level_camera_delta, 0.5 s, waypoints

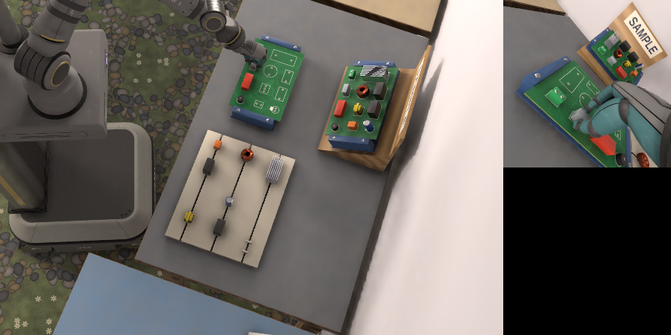R 80 1646 896, 3 100 -2, 94 -4 -33, 2, tips 14 29 105, 14 49 105, 6 38 53. Base. Camera 1687, 4 94 34, 100 -4 0

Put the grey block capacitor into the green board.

R500499500500500500505t500497500i499503500m500500500 B500500500
